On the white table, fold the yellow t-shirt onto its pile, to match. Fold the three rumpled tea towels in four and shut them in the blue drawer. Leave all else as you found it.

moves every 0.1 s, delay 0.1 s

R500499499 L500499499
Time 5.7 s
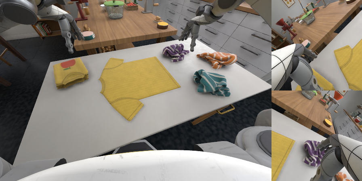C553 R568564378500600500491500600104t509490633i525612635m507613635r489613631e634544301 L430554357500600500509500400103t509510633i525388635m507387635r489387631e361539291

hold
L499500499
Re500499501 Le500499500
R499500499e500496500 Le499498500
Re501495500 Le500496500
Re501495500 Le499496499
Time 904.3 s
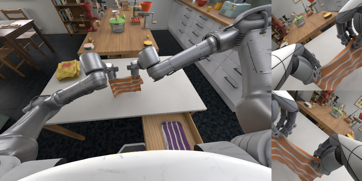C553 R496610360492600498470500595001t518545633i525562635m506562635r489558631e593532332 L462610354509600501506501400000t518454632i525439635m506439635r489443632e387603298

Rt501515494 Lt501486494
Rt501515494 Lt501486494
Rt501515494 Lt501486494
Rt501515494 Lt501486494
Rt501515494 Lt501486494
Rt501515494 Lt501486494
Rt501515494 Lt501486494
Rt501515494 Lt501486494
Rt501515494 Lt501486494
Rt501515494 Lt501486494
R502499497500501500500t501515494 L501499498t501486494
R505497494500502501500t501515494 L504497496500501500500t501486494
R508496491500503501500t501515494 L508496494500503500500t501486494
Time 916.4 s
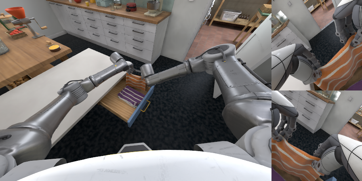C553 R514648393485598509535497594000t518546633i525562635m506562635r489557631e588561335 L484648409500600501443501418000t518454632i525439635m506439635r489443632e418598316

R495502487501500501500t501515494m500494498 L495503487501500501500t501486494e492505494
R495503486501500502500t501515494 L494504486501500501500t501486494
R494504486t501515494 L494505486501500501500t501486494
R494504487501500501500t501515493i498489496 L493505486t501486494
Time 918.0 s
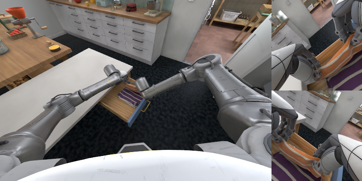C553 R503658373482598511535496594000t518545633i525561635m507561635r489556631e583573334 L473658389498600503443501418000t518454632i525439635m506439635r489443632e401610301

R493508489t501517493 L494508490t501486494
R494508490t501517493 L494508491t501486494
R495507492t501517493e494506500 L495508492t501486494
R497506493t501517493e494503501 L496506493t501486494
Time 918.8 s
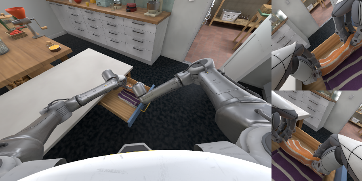C553 R500663369482598511535496594000t518545633i525561635m506561635r489556631e580578334 L470664384498600503443501418000t518454632i525439635m506439635r489443632e398613296

Rt501517493 Lt501486494
R500499499t501517493 Lt501486494
R500500498t501517493 L500499498t501486494
R499502497t501517493 L499501497t501486494
R498504495t501517493 L497503495t501486494
R496506493t501517493 L496506493t501486494
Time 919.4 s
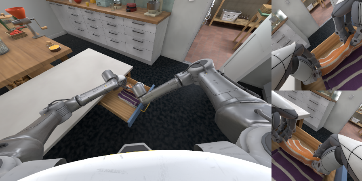C553 R499664368482598511535496594000t518545633i525561635m506561635r489556631e579579334 L469664383498600503443501418000t518454632i525439635m506439635r489443632e397613295

R495507491t501517493 L496507492t501486494
R495508491t501517493 L495508491t501486494
R496508491t501517493 L495508491t501486494
R496508491t501517493 L495508492t501486494
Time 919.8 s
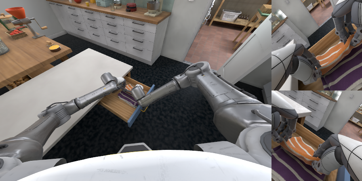C553 R497668365482598511535496594000t518545633i525561635m506561635r489556631e578582333 L467668381498600503443501418000t518454632i525439635m506439635r489443632e396615293

R495508491t501517493 L495508492t501486494
R495508491t501517493e493507499 L495508491t501486494
R495508492t501517493e493505500 L495507491t501486494
R495507492t501517493 L495507491t501486494
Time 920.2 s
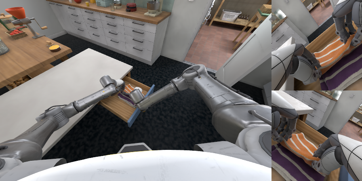C553 R495672361482598511535496594000t518545633i525561635m506561635r489556631e575586333 L465672377498600503443501418000t518454632i525439635m506439635r489443632e393617288

R495507491t501517493 L495507491t501486494
R496508491t501517493 L495507491t501486494
R496508491t501517493 L495508491t501486494
R495507491t501517493 L495507492t501486494
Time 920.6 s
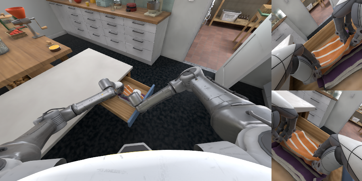C553 R493675358482598511535496594000t518545633i525561635m506561635r489556631e572589332 L463675373498600503443501418000t518454632i525439635m506439635r489443632e392619285

R496505493t501517493 L496505493t501486494
R497504494t501517493 L497504495t501486494
R498502496t501517493 L498503496t501486494
R500501497t501517493 Lt501486494
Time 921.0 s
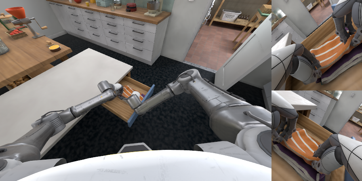C553 R491677356482598511535496594000t518545633i525561635m506561635r489556631e571591331 L461677371498600503443501418000t518454632i525439635m506439635r489443632e391620283

Rt501517493 Lt501486494
Rt501517493 Lt501486494
Rt501517493 Lt501486494
Rt501517493 Lt501486494
R500499499t501517493 L500499498t501486494
R499500497499500501500t501517493 L499500497500499501500t501486494
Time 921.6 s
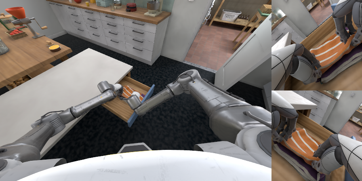C553 R491678355482598511535496594000t518545633i525561635m506561635r489556631e571592331 L461677371498600503443501418000t518454632i525439635m506439635r489443632e390620282

R498501495t501517493 L498502496499499501500t501486494
R498502494499500501500t501517493 L498502494t501486494
R497502494t501517493 L497502494498500501500t501486494
R497502494499499501500t501517493e497499501 L497502494t501486494e497496502
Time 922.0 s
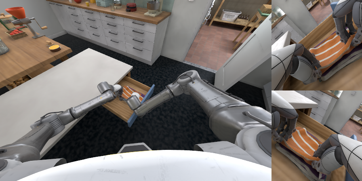C553 R490679353481598509535498594000t518545633i525561635m506561635r489556631e570593330 L460679369497600501444499417000t518454632i525439635m506439635r489443632e390620282

R498501495t501517493e497498501 L498502495t501486494
R499500497499500500500t501517493 L498501496499500500500t501486494
R500500498t501517493 Lt501486494
Rt501517493 Lt501486494
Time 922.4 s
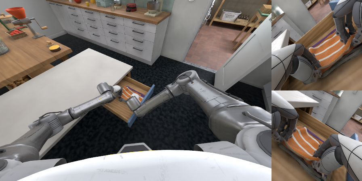C553 R489680352481598508535500594000t518545633i525561635m506561635r489556631e569593330 L459680368496600500444498417000t518454632i525439635m506439635r489443632e389620281

Rt501517493 Lt501486494
Rt501517493 Lt501486494
Rt501517493 Lt501486494
R500499498t501514494i498490496m500495498r500501500 L500500498t500489495i499509497m500504498r500499500
R500499497t500506498i499494498m500497499r500503500 L500500497t500496499i499505499m500502500r500497500
R499499497t499494501i500502500m500503500r500508500 L499499497t498508502i500497501m501496501r500492500
R499499497t499492501i500503500m500502500r500506500 L499499497m501497501r500494500
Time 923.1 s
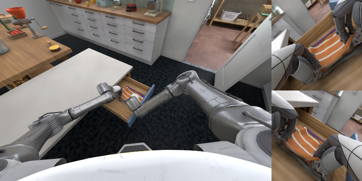C553 R489680351481598508535500594000t518545633i525561635m506561635r489558631e569593330 L459680367496600499444497417000t518455632i525439635m506439635r489441631e389620281

R499499497t498491501i500504500m500504500r500507500 L499499497500500501500t498511502i500494501m500495500r500494500
R499499496 L499499496t499506501i500497500m500498500r500498500
R499499496t499496500i500503500m500503500r500504500 L499499496i500498500m500497500r500497500
R499500497 Lt500501500i500499500
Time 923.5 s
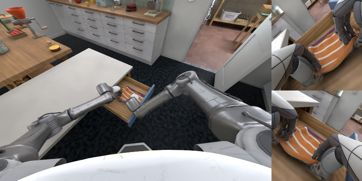C553 R488680350481598508535500594013t516536634i525565635m506565635r489566631e569594330 L458680366495600499444497417015t516465635i525434636m506434635r489434631e388620280

R499500497t499497500i500503500m500504500r500504500 L500499497t500502500i500497500m500497500r500497500
R499499497i500503500m500503500r500503500 L499500497
R499499496t499497500i500504500m500504500r500504500 L499500497t500503500m500498500r500498500
R499499496t499495500i500505500m500505500r500505500 L499499497t499505500i500495500m500495500r500495500
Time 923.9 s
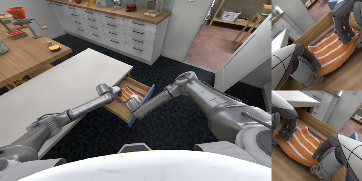C553 R488680349481598508535500594021t516532634i525569635m506569635r489570631e568595330 L457680365495600499444497417020t516467635i525431635m507431635r489431632e387620279

Lt499505500m500495500r500495500
Ri500503500 L500499498
hold
hold
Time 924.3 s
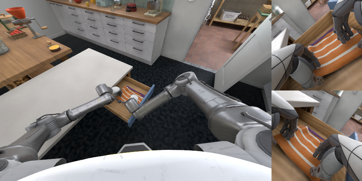C553 R487680349481598508535500594029t515528634i525573635m506573635r489574631e568595330 L457680364495600499444497417029t515472635i525427635m507427635r489426632e387620279

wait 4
L501498499
hold
L501499500
hold
R500499499 L501499499
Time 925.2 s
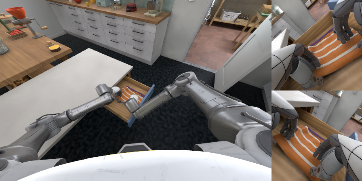C553 R488680349481598508535500594029t515528634i525574635m506574635r489574631e568595330 L457680365495600499444497417029t515472635i525427635m507426635r489426632e387620279

R499499497 L499499497
R498499495 L498499495
R497499493 L497498494
R497499493 L496498492
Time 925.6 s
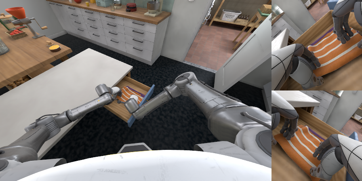C553 R487680348481598508535499594029t515528634i525574635m506574635r489574631e567596329 L457680363495600499444497417029t515472635i525427635m507426635r489426632e386620278

R496499492 L496499492
R496498492 L496499492
R496498493 L497498493501500499500
R497499494e496499501 L497499494
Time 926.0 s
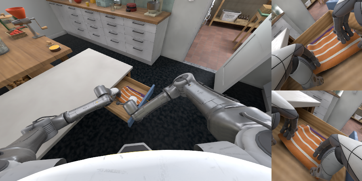C553 R485679345481598508535500594029t515528634i525574635m506574635r489574631e566597329 L455679360496600500444497417029t515472635i525427635m507426635r489426632e383620275

R498499494 L497499495
R499499496 L498499496
hold
hold
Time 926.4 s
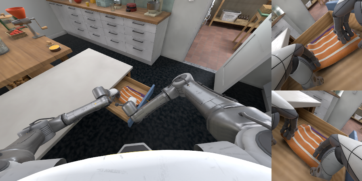C553 R484679343481598508535500594029t515528634i525574635m506574635r489574631e565597329 L454680359496600500444498417029t515472635i525427635m507426635r489426632e382620273

hold
hold
R500494498 L500494497
R500488496 L500488496
R500483494 L500482495499501500500
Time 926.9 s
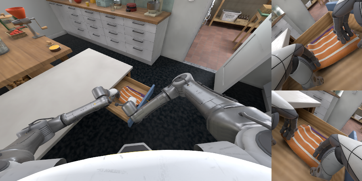C553 R484677342480598508535500594029t515528634i525574635m506574635r489574631e565596329 L453677358496600500444498417029t515472635i525427635m507426635r489426632e381619273

R500479494e501490505 L500478494
R500477495499500500500e501488506 L500477494
R500477496e501488506 L501477495
R501477497e501487506 L501476497
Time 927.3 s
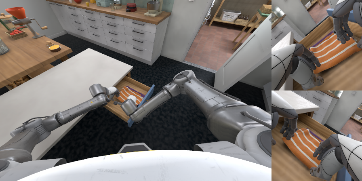C553 R484669341480598507535500594029t515528634i525574635m506574635r489574631e566593331 L453669356496600500443498418029t515472635i525427635m507426635r489426632e379616274

R502477498500500499500 L502476498
R502477498 L502476498500500499500
R502477498500500498500 L502477498
R502476499500500498500 L502476499500500498500
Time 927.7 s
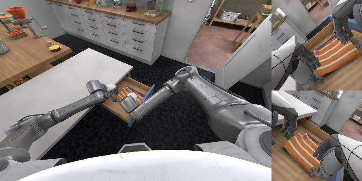C553 R484659340481598507535500594029t515528634i525574635m506574635r489574631e566588333 L454659355497600500444498418029t515472635i525427635m507426635r489426632e376613275

R502476500500500498500e499485506 L503476500
R503476500e499483506 L503476500500500498500
R503477500500500498500 L503477500
R504478500 L503478500499501499500
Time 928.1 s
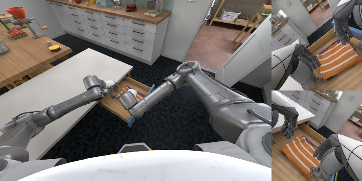C553 R485648340484599507535499594029t515528634i525574635m506574635r489574631e567581336 L455648356500600500444500417029t515472635i525427635m507426635r489426632e374608278

R503480501500500499500 L503480501
R503485501500500499500 L503484500500500499500
R502489501 L503488500
L502493500
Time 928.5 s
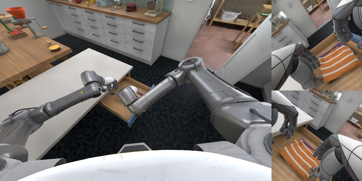C553 R486642341486599507535499594029t515528634i525574635m506574635r489574631e568577337 L456642356501600500443500418029t515472635i525427635m507426635r489426632e373605280

R501497499
hold
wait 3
R508497500502497498500t499497500i500503500m500503500r500503500 L497496499500499500500t500502500i500498500m500498500r500498500
R515495500504494497500e512488502 L492491498500497500500t499505500i500495500m500495500r500495500
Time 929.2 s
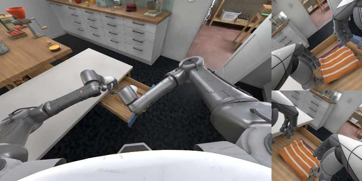C553 R487641341486599507534498594030t515528634i525574635m506574635r489574631e569576337 L456641356501600500443500418029t515472635i525427635m507426635r489426632e373605281

R523493500506491496500e518484501 L488487498500495500500
R528493500507489496500e525483499 L486485498500494500500
R529494500507487495500e528483498 L485484498500494501500
R529496500507487495500e526485496 L484483498500494501500
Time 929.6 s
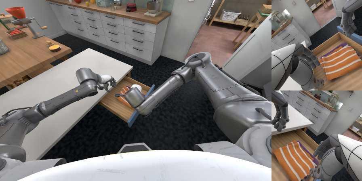C553 R495639341490599514523489597035t514525634i525577635m506576635r489577631e575571337 L451637356502600500449501414039t514477635i525422636m507422635r489421632e370603279

R527497499508487495500e525485496 L484484498500494501500
R526497498508487495500 L483484498500493501500
R524499497507487495500 L484485498500493501500
R523500496507488495500 L484484498500494500500
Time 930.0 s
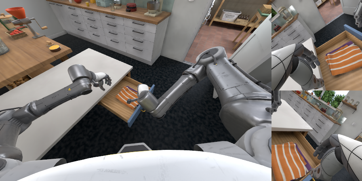C553 R508637342494597525499475597035t514525634i525577635m506576635r489577631e589564335 L443629355501600500458500409039t514477635i525422636m507421635r489421632e365598276

R522501494508488497500 L484485498500494500500
R521502493509488500500 L483486498500494501500
R522506492510489502500e536513480 L483486497500495501500
R523510491511490504500e541522473 L483485497500495500500
